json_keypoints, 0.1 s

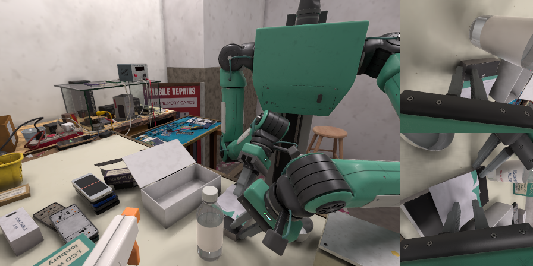R 493 -112 47, 65 -24 -72, 68 -24 70, 22. L 588 -90 25, -16 -56 -81, -23 -78 58, 15. Camera 934 -33 376, -86 -38 -35, -40 92 -2
{"right": {"points": [414.5, -82.7, 132.8, 478.5, -106.8, 32.0, 507.2, -117.1, 61.5]}, "left": {"points": [606.5, -23.2, 122.4, 583.8, -104.0, 34.9, 591.8, -76.6, 14.5]}}

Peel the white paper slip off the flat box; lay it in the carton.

{"right": {"points": [414.6, -82.8, 132.8, 478.6, -106.9, 31.9, 507.3, -117.1, 61.5]}, "left": {"points": [606.4, -23.3, 120.2, 584.3, -101.5, 30.6, 591.1, -78.1, 13.5]}}
